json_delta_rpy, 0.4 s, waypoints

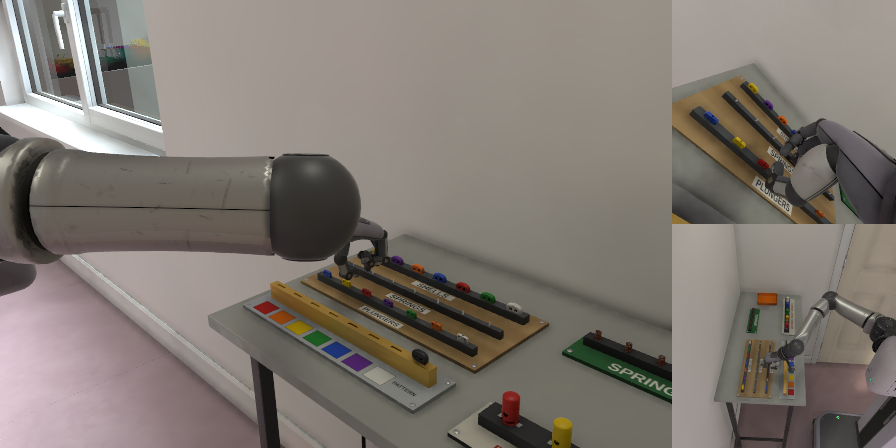R 540 -89 833, 10 0 -100, 99 -3 10, 4, tips 15 27 90, 15 50 91, 5 37 62, -8 34 55. Base. Camera 8 -771 1265, 54 75 -38, 80 -60 -5

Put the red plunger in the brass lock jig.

{"arm": {"position": {"x": 7.1, "y": -1.9, "z": -36.8}, "rotation": {"roll": 0.1, "pitch": -0.1, "yaw": -0.5}, "grip": 0.04, "thumb": {"thumb_x": -0.1, "thumb_y": 0.1, "thumb_z": 0.2}, "index": {"index_x": 0.0, "index_y": 0.6, "index_z": -0.1}, "middle": {"middle_x": -0.4, "middle_y": 0.2, "middle_z": -0.5}, "ring": {"ring_x": 0.0, "ring_y": 0.0, "ring_z": 0.1}}, "base": {"forward": -0.1, "left": -0.1, "turn_left": 0.0}}
